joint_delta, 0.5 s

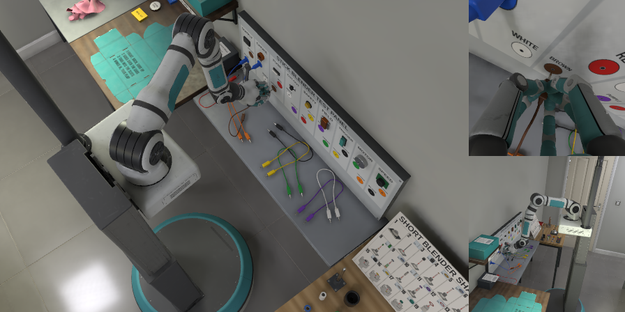R joints -24 74 100 37 -44 103, 649 145 145, 75 -13 -65, -36 -90 -24, 7, tips 0 -11 143, 8 -3 142, 6 7 142, -4 14 144, -12 -9 144. Torso joints 956. Base. Camera -69 -649 1692, 25 38 -89, 75 -66 -7

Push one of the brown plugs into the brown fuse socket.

R505501490500508492493t500507496i490504493m493491493r506483489l514510490 B500500500
